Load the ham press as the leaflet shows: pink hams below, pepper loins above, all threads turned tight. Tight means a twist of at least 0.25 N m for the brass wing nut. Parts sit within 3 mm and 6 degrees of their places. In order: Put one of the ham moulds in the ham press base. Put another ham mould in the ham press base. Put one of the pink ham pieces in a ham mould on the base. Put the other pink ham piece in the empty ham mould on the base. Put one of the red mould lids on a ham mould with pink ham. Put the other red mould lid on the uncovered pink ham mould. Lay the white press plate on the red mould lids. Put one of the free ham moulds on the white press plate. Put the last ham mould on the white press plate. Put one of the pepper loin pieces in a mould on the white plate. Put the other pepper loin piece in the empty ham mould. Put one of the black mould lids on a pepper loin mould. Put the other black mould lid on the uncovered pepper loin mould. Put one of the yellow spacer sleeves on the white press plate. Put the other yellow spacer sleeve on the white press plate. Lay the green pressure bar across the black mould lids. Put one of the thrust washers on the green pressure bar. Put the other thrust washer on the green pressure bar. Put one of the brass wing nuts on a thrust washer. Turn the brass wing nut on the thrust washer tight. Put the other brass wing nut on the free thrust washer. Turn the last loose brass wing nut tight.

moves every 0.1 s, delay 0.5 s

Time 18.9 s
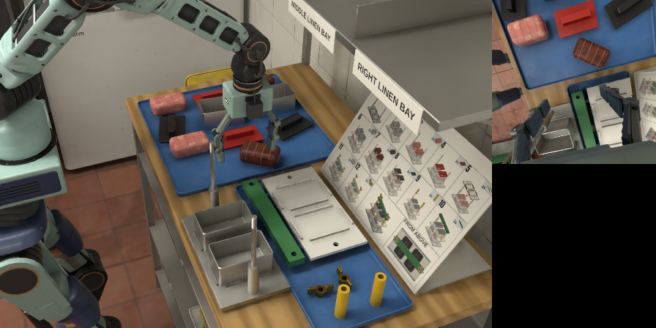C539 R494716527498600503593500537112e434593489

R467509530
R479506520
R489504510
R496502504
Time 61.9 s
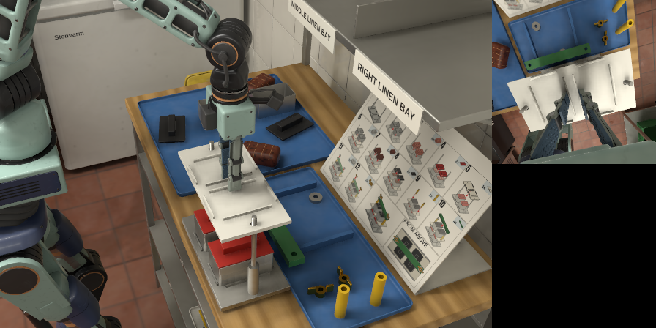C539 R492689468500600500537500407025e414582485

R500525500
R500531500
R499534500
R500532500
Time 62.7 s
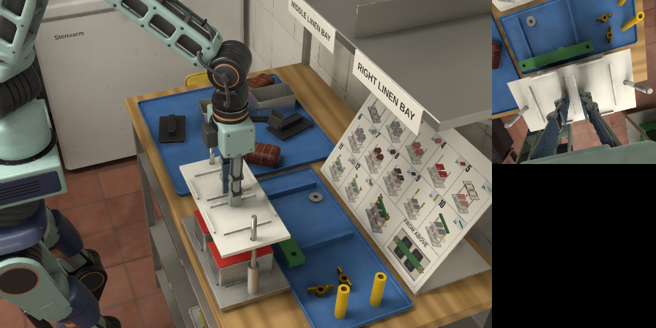C539 R492702468500600500537500407025e420585483

R500502500
hold
hold
R500500500500500500510
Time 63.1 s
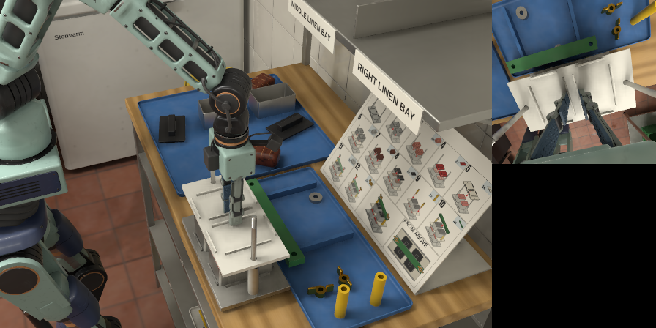C539 R492714468500600500537500407025e425589481

R500500500500500500509
hold
hold
R500496501
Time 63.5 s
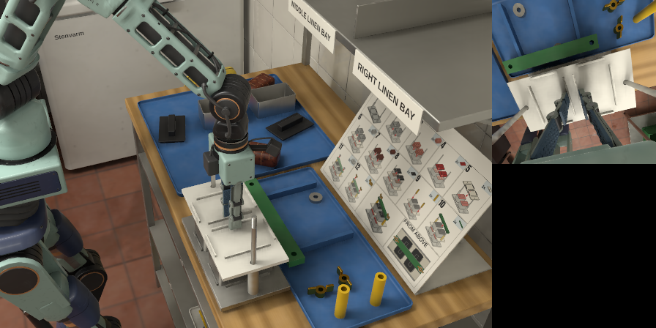C539 R492715468500600500537500407025e425589481

R500487502500500499500
R503476510501500498500
R507466525501500497500
R510466540501501496500
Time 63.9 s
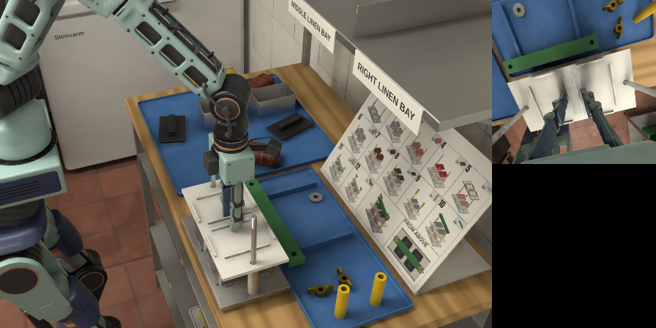C539 R492715468500600500537500407034e425589481

R509473551501501496500e486489518
R505483556502501496500
R500489559502501496500
R494494560502501495540
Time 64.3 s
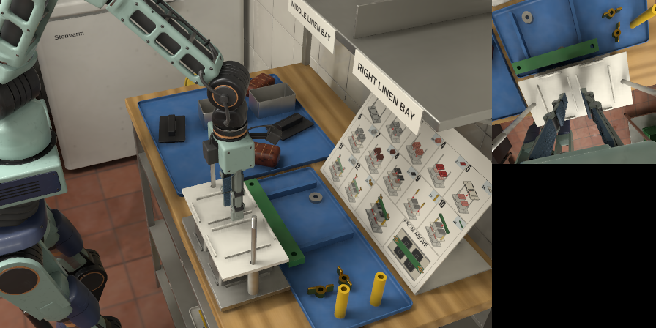C539 R493705473503600501537500407034e420585484

R491498560502501495540
R489502560502501495540
R489505559502501496538
R488509558502501496500
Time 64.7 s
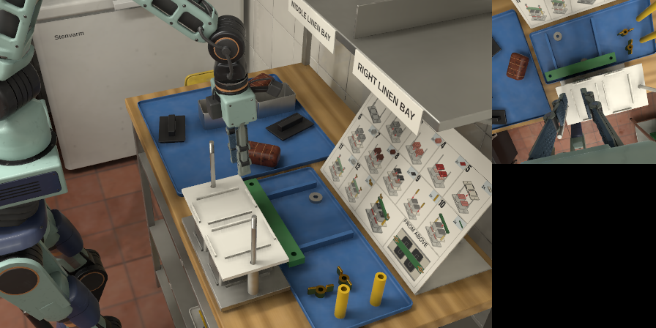C539 R495696497509600503535499406034e414580493

R487511558502501495500
R487514558503501495500
R487516557503501495500
R488518555502501496500
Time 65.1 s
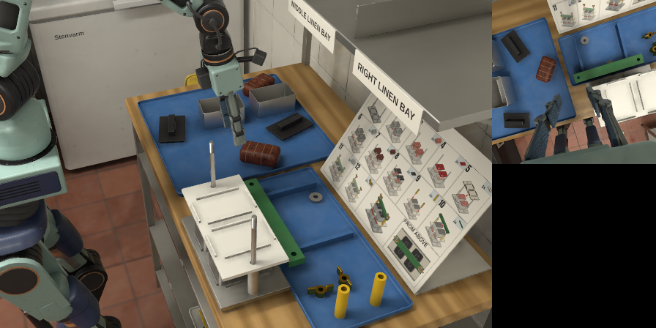C539 R490697524516599505533499406073e409577502

R487519556502501496500
R488520557502501495500
R488521556502501495500
R488521553502501496500
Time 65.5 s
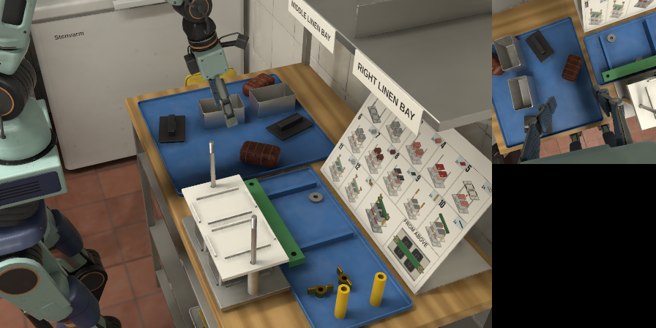C539 R485703549524597507531499405084e410578511

R489519549e506514534
R492515537501500499500e505512526
R495510524501500499500e503508517
R497505513e501504509
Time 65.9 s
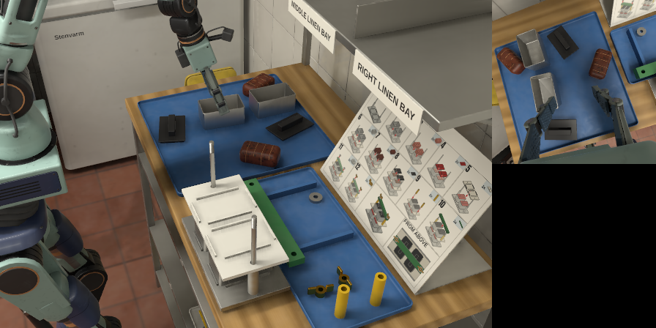C539 R479711573530595508530499405084e413582526

R499502505501500500500
hold
hold
hold
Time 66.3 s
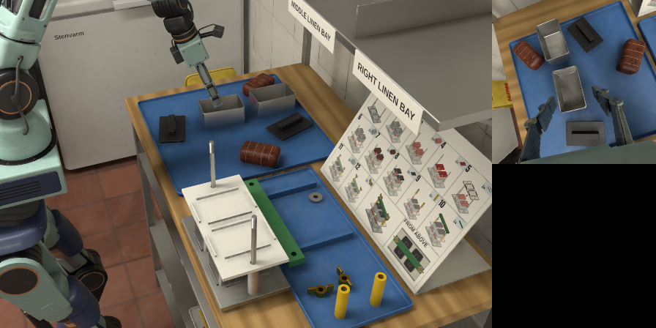C539 R475718590533594509529499404084e415587538

hold
R501508499500501500500
R501517499
R501524500
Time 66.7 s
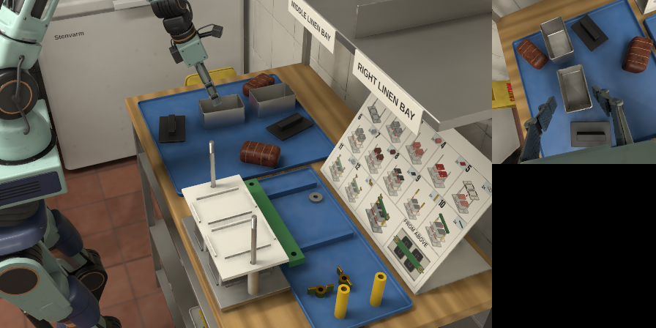C539 R475719591533594510529500404084e415588539

R501525499
R500519499
R499511500500500500481
R500505500
R500503500
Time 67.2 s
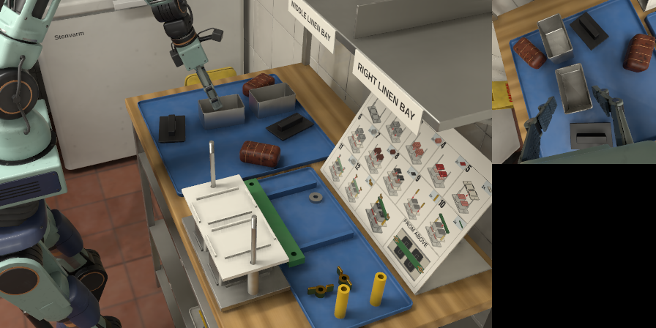C539 R475724591533594510528500404084e417591543

hold
R500501500
hold
R500501500500500500492
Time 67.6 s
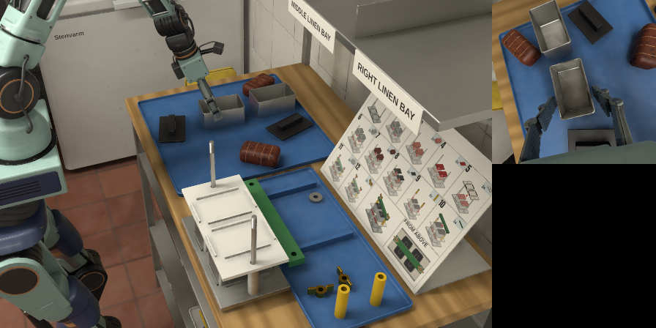C539 R475731591533594510528500404078e418594547

hold
hold
hold
hold
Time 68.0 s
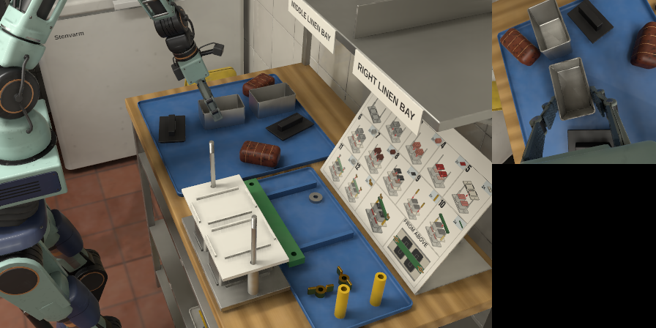C539 R475731591533594510528500404071e418594547

R500491500
R501479498
R503464489
R506456477
R510459463500499500500
R513468451
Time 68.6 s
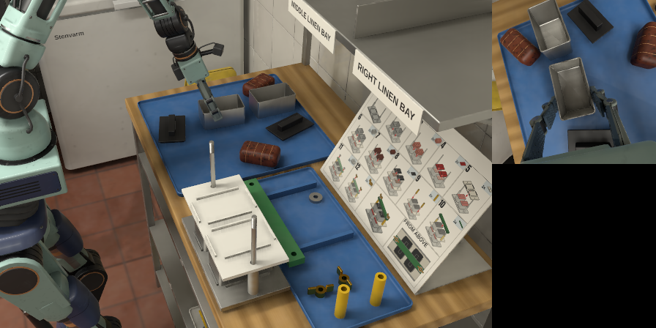C539 R475731591533594510528500404071e418593547

R514477444500499500500
R514482442500499499500
R515486441500499499500
R515488440500499500500
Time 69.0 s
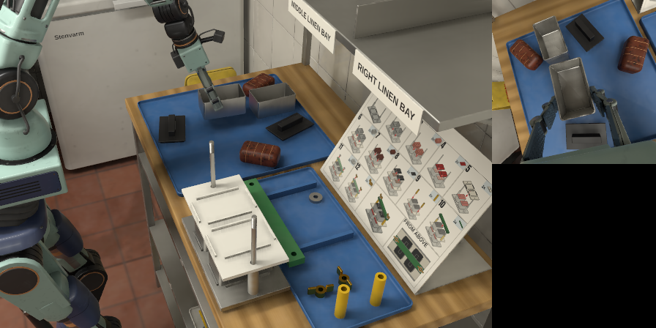C539 R477715584533594510529500404071e414584531

R516489441499498500500
R516489440
R515491439499499500500
R515491440
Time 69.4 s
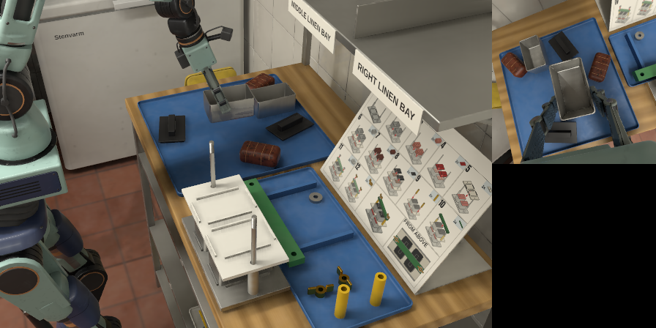C539 R483706560533594511530500405071e409578514

R515492440500499499500e498501473
R513493440e499502472
R512494438499499499500e499504474
R508495438499498500500
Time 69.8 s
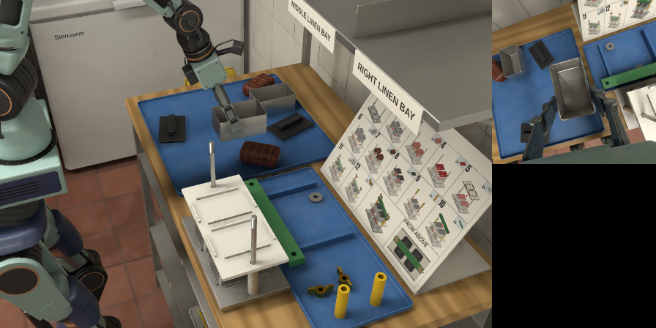C539 R490702534532594511532500405071e407576502

R503496438
R498499438500499499500
R492502439
R486504442
